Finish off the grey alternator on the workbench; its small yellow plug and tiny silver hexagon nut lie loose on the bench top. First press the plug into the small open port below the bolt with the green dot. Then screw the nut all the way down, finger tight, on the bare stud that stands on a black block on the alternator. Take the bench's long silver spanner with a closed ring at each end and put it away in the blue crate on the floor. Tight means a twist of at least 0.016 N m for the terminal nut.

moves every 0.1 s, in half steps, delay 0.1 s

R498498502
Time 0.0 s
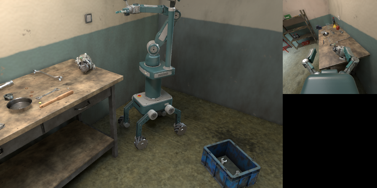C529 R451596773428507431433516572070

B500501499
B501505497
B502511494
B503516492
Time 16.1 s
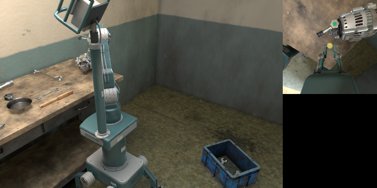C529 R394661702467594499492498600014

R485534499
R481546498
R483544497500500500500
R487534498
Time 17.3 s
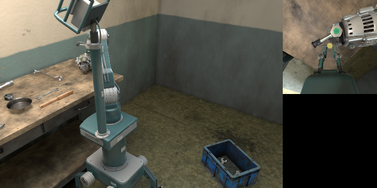C529 R389674702467594499492498600014

R492526500
R492530500500498500500
R496524499
R500516498
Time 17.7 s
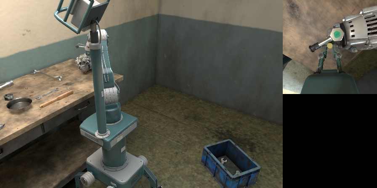C529 R388679703467594499491498600014

R502508498
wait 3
R502502498
R503500495
R504500497
hold
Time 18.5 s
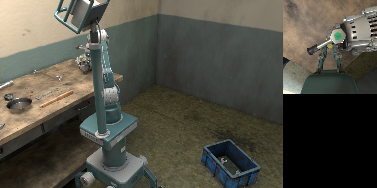C529 R388680703467594499491498600014

R504500499
hold
R502500502
hold
R500500502
R500500500
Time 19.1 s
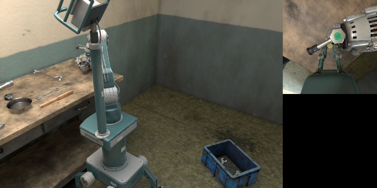C529 R388680703467594498491498600014

R500500498
R499496496
hold
R501496496
R504496497
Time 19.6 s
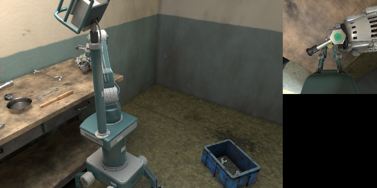C529 R387681703467594499491498600014

R504498497
hold
hold
hold
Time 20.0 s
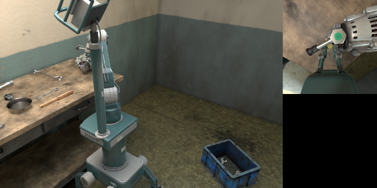C529 R388681703467594499491498600014

R502502500
R504508499
R504510499
R504514497
R504518497
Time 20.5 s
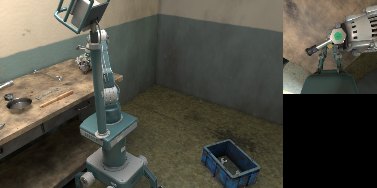C529 R388681703466594499491498600014

R504518499
R502520502502500498500
R502522502
R503522504502502500500
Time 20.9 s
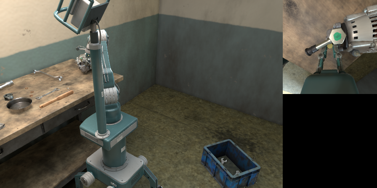C529 R388682702466594499491497600014

R501522504502502500500
R501520506
hold
hold
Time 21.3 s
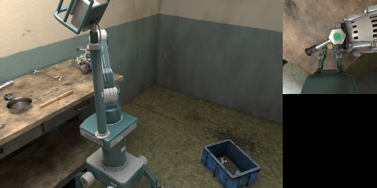C529 R388683702465594501491496600014

R500512508499500496500
R500506508497500496500
R499500506
R501496504498502498500
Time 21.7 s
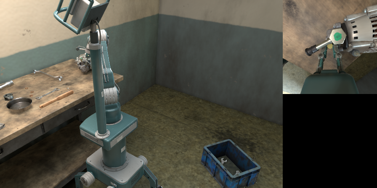C529 R388682702466594500491497600014

hold
hold
R502498500
R502496500
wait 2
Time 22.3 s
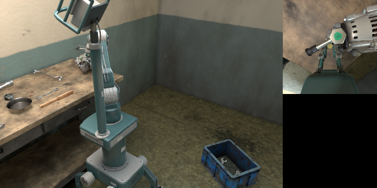C529 R388682703467594499491499600014

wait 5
R502494500
hold
hold
hold
hold
R502494500502500500510
R502496498500500500505
R502498498500500500500
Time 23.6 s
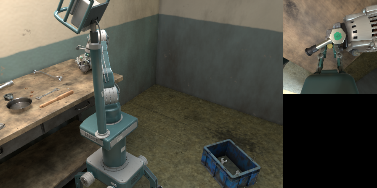C529 R388681703467594499491498600021

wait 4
R502496498
hold
hold
hold
R510472498
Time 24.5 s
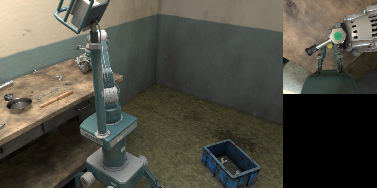C529 R388681703467594499491498600020

R518444496
R522414489502494498500
R517402474503486495500
R488420441511470492500
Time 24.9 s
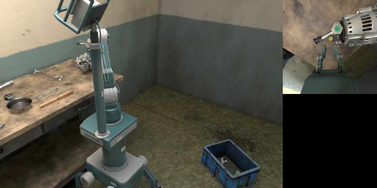C529 R391668701468595499488497599020

R459456408513454485500
R443488393515446483500
R443510389513444483500
R443528391511444483500
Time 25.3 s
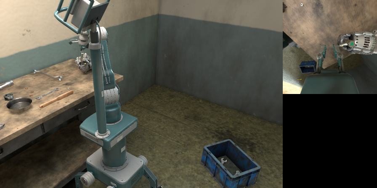C529 R382661682478598499455491589020

R446540397509446484500
R449552402507448484500
R450562406505452485500
R456572413503456487500
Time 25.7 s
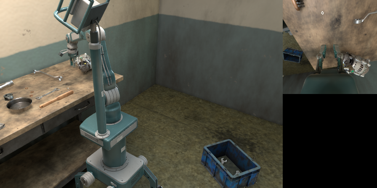C529 R371671660491600500423493563020

R462580424500460490500
R473580446500472492500
R485574468501484496500
R495558487500492498500
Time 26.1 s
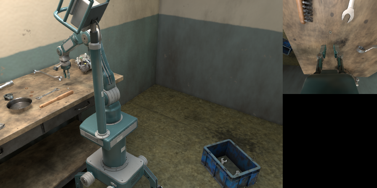C529 R363689646500600500409499542020

R501540496
R502520500
hold
hold
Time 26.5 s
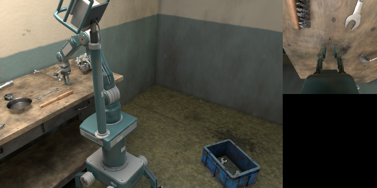C529 R362697645500600500408500540020

hold
hold
R502502502500492500500
R502510502500482500500
R500516502500476500500
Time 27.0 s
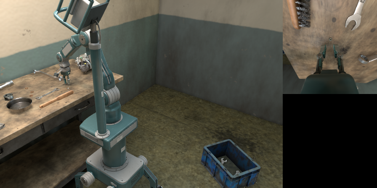C529 R362698645500600500407500536020

R500518502500472502500
R500518502500474500500
R500518502500478500500
R500520502500482500500
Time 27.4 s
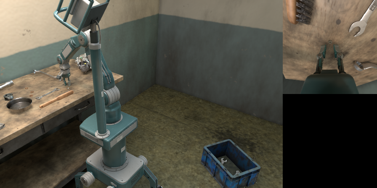C529 R362702646500600500402500518020

R502520502500488500500
R502512500500494500500
hold
hold
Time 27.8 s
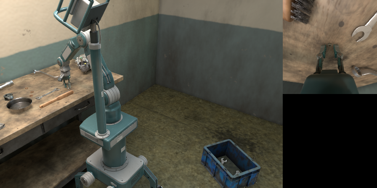C529 R362706646500600500400500510020

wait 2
R502502502
R502506502
R502508500
R502508500
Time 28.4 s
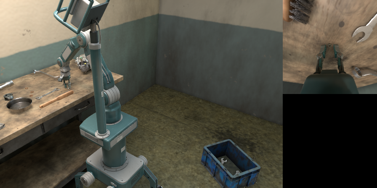C529 R362707646500600500400500510020

R502508500
R502496500
hold
hold
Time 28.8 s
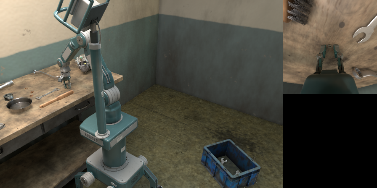C529 R362708646500600500400500510020

hold
hold
hold
R504496499500500502496
hold
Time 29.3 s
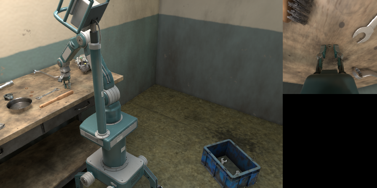C529 R362708646500600500400500510019

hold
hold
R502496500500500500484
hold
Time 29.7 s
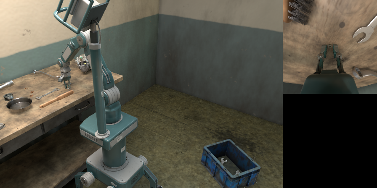C529 R362708646500600500400500510014

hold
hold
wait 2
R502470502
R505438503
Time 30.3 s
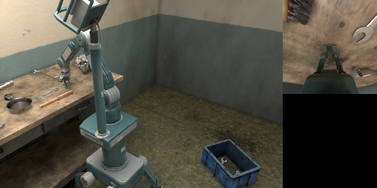C529 R362708646500600500400500510009

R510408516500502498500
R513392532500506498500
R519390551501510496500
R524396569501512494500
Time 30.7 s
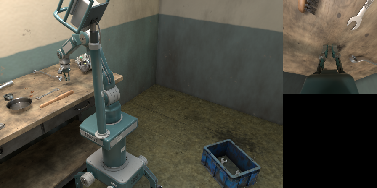C529 R363690650500600500401500512010

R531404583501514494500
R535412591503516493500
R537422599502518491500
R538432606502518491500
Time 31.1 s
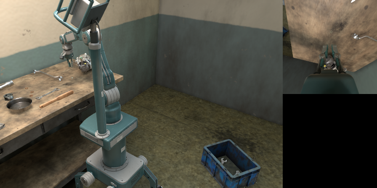C529 R369669666504600501402504522006

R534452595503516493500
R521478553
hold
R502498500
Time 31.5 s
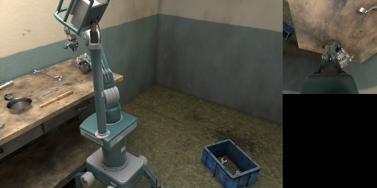C529 R375659684509600501405508532000

hold
R502498498500500500510
R508504490500492500507
R516512478498480502510
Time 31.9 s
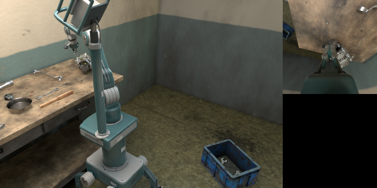C529 R375660684509600501405508531001

R522524469496466503500
R528534459496454503506
R528542459496444503500
R522544469496440503513
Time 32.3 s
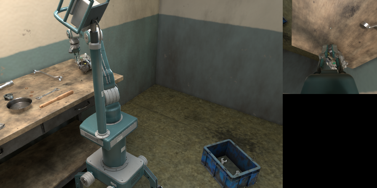C529 R380666677507600501400506503012

R516546478495440503500
R511546485495440503500
R507546494496440503500
R500546502499440504500
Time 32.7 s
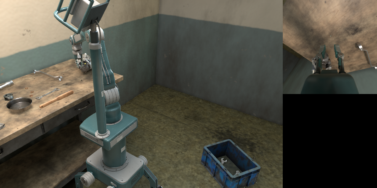C529 R382677673504600500409504458023

R494544511499442504500
R488542521498444502503
R486548523498454502500
R487558517498468502500
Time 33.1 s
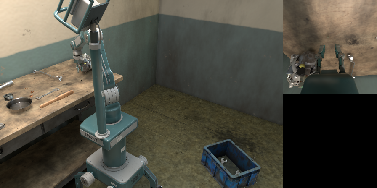C529 R380688676501600500434501425026

R492554510500482502500
R499540504
R502522500
R502508498
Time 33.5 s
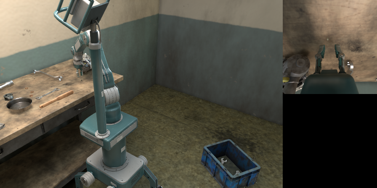C529 R379699678500600500443500418026

hold
hold
hold
R504514499
R504530497
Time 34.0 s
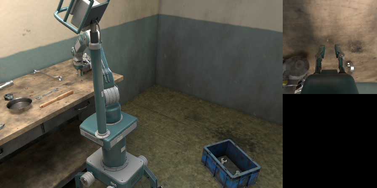C529 R379699678500600500443500418026

R504532497
R502522498
R501510496
R499500494
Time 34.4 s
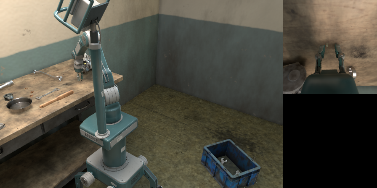C529 R379706678500600500443500418026

R496496493
R496494493
R498494492
R499494494
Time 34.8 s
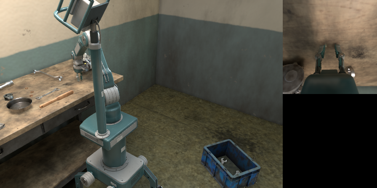C529 R378706676500600500443500418026

R499496496
hold
hold
hold
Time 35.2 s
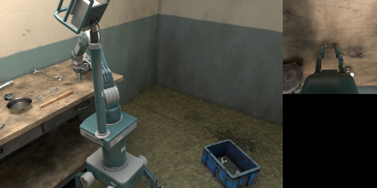C529 R378706676500600500443500418026

R499496496
R499496494
R499496494
R499496494
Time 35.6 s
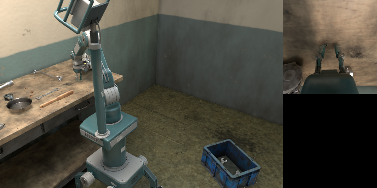C529 R377705675500600500443500418026

hold
hold
R502498500
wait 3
R505498505500494500497
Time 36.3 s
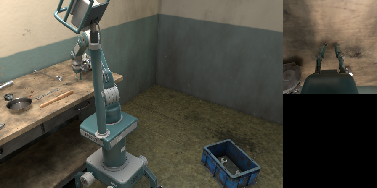C529 R377705675500600500443500418026

R511500512500492500495
R511502512500492500500
R507502507
R505500503
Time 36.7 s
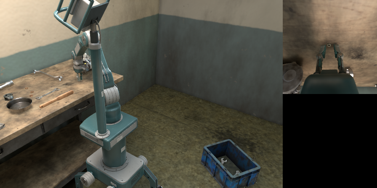C529 R379706677500600500447500415021

hold
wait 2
R500500498
R500504498500498502500
R502508498
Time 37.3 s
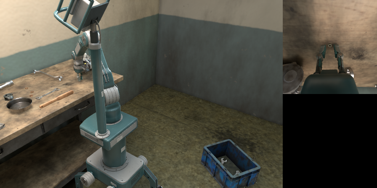C529 R379706677500600500447500415021

R502508500500500500500
R502508500
R502498500
hold
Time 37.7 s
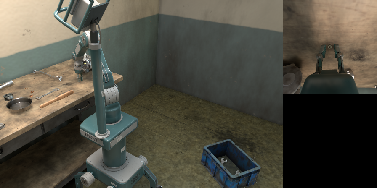C529 R379708677500600500448500415021

hold
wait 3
R500496500500500500494
R500496500500500500479
hold
